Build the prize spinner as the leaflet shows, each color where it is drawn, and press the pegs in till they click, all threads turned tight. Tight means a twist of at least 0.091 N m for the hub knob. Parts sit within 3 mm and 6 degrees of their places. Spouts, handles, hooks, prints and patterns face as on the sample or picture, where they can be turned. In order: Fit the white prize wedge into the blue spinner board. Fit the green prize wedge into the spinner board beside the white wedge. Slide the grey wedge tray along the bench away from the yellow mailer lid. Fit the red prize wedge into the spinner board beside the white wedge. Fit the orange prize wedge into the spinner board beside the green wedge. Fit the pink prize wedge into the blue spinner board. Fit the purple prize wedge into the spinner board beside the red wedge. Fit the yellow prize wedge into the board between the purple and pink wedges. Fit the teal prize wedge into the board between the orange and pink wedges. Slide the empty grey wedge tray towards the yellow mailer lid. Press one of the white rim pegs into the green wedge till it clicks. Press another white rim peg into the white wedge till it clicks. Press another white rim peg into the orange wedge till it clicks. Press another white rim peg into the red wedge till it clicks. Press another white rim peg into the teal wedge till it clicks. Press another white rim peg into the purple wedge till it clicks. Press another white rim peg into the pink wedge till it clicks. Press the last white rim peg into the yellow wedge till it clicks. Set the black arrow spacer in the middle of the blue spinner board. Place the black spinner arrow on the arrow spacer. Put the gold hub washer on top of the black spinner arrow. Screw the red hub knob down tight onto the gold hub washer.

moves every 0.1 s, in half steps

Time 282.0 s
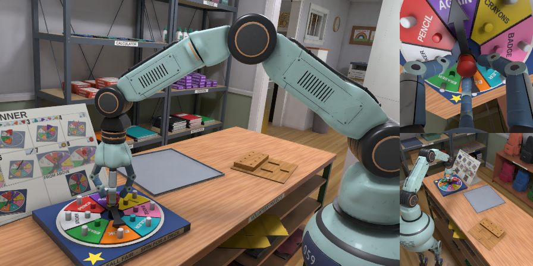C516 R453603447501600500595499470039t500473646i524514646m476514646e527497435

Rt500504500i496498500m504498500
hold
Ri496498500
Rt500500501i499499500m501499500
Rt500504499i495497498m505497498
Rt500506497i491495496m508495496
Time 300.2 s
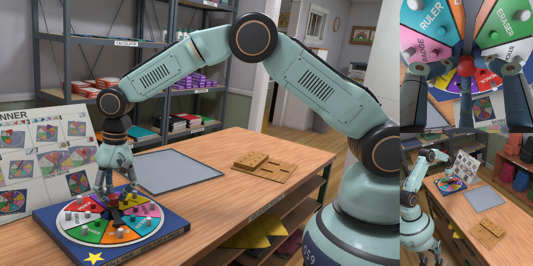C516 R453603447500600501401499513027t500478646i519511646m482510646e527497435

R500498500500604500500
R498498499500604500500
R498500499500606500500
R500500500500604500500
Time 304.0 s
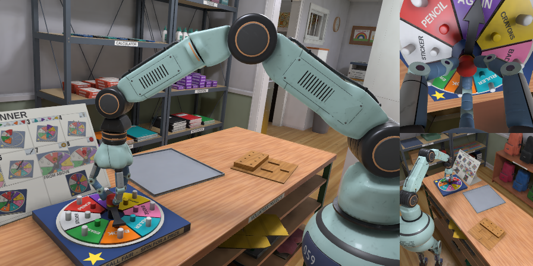C516 R453603447500600500600500503027t500479645i520510646m482512646e527497435

R499502502500504500500
hold
Rt500509496i487495494m511491494
Rt500503499i495498498m504497498
Rt500499500i501500500m499500500
Rt500497500i503501500m497501500
Rt500497500i503501500m497501500
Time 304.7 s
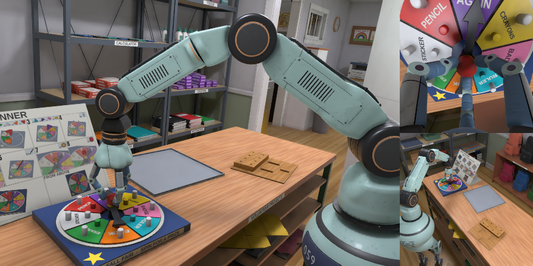C516 R453603447500600500600500502030t500477646i521511646m481513646e527497435

Ri502501500
hold
hold
R501500498500492500500t500499500i500501500m499500500
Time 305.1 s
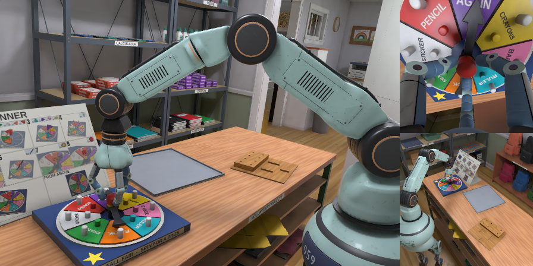C516 R453603447500600500600500502034t500475646i523512646m479514646e526497435

R501500498500456500500t500498500i501501500m498500500
R500500500500418500500i501502500
R500500500500400500500t500498501
R500500500500396500500
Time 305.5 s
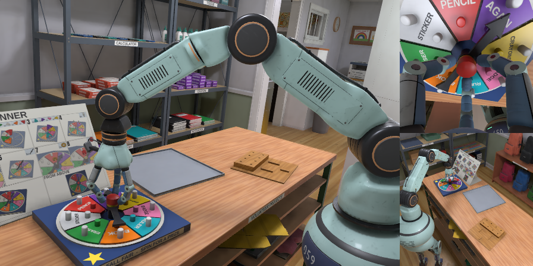C516 R453603447500600500581499559038t500473646i524513646m477514646e526497435

R500500500500396500500
R500500500500396500500m499500500
R500500500500394500500
R500500500500404500500
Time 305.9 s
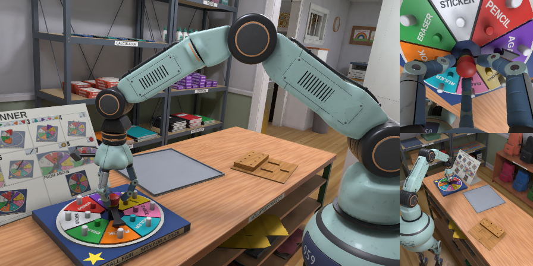C516 R453603447500600501516499599039t500473647i524514646m476514646e527497435

R500500500500438500500
hold
hold
R500500500500500500500t500505500i496498500m504498500
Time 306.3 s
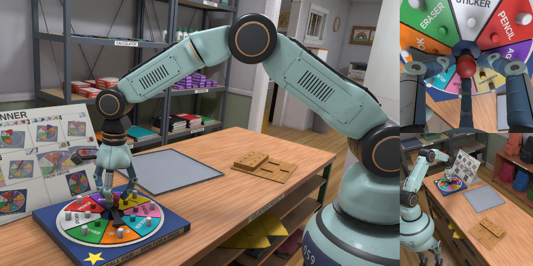C516 R453603447500600501499499600039t500473647i524514646m476514646e527497435

hold
Rt500505500
Rt500501500i499500500m500499500
Rt500505498i496497498m505497498
Rt500510496i489493495m511493495
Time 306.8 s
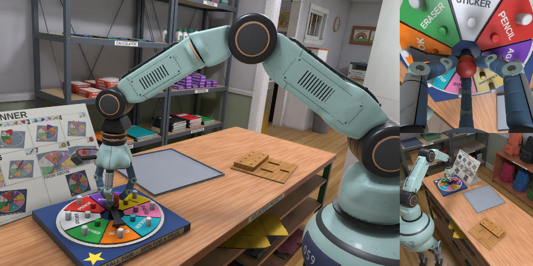C516 R453604447500600501499499600030t500477647i520511646m480512646e527497435

R500500500500508500500t500514493i484490491m517490491
R500500500500544500500t500513494i485491492
R500500500500582500500m515491492
R498498501500602500500i484494493m513489493
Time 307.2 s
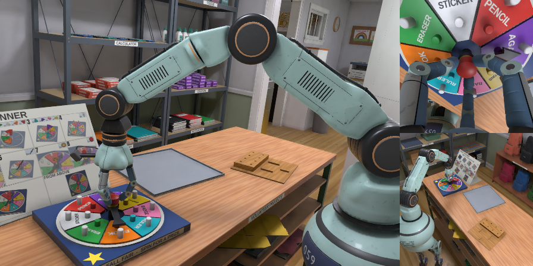C516 R453604447500600501538499592027t500479646i521506645m484515645e526497435

R498498501500598500500i483498493m511486493
R500498500500562500500i482502494m508482493
R502498499500522500500i482506495m506478493
Ri483507495m505476493
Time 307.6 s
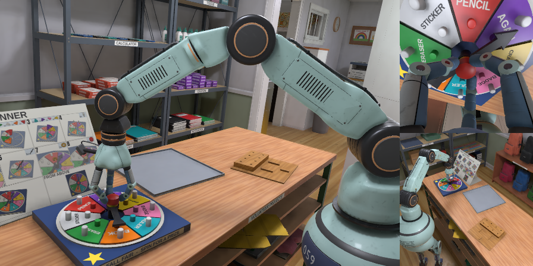C516 R452604447500600501569499572026t500479646i519503644m486519645e526498435

R502498499500502500500i483508495m505475492
hold
R503500497500504500500t500513494i483508494m506474491
R503500497500524500500
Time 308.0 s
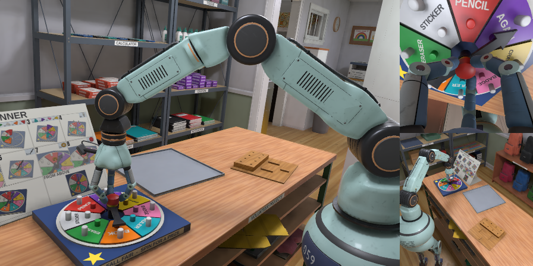C516 R452604447500600501571499570026t500479646i518506644m486518645e526498435

R503498497500542500500i482508494
R501498496500532500500
Rt501514494i486498494
R497500497500504500500t501515493i492491495m505477492
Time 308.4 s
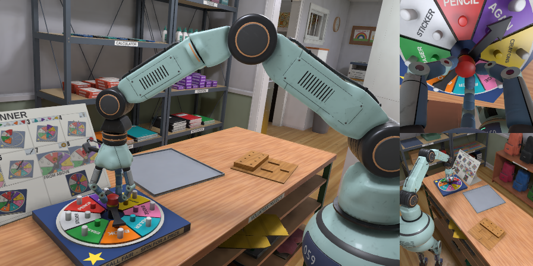C516 R453604447501600501583499556026t500477646i510518644m486515644e527497435

Ri494489496
hold
Rt500512495i495493497m506485495
Rt500504499i498498499m502495499
Rt500499500i500501500m499501500
R496500499t500497500i502502500m497501500
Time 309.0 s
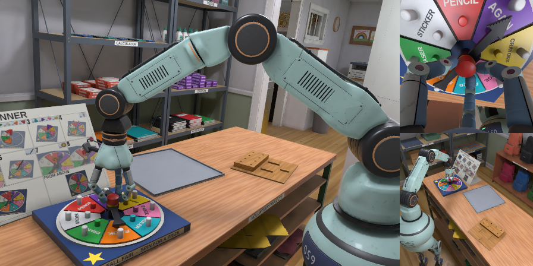C516 R453603447501600501583499556029t500476646i512519644m486517645e526497435

Rt500497500m497500500
hold
hold
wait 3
Rt500489500i513503501m487503501
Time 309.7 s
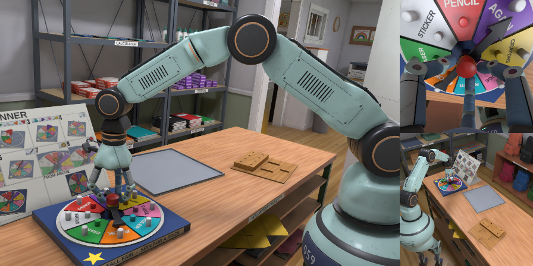C516 R453604447500600501583499556034t500474646i514519644m483518645e526498435

R500496500i516501502m483504501
R500486500i516500502m484502501
R500474500t500496500m492500501
R497454503i505499501m498499501
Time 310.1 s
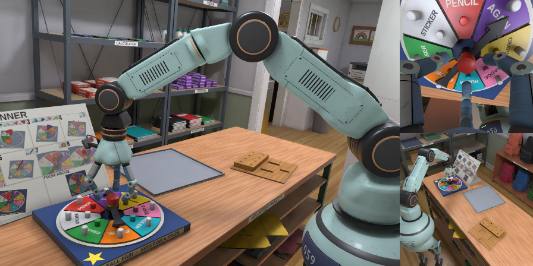C516 R453600447500600501583499556059t500463647i531519646m467519646e527496435

R491432508
R486412512i502500500
R483400516i501500500
R482400518
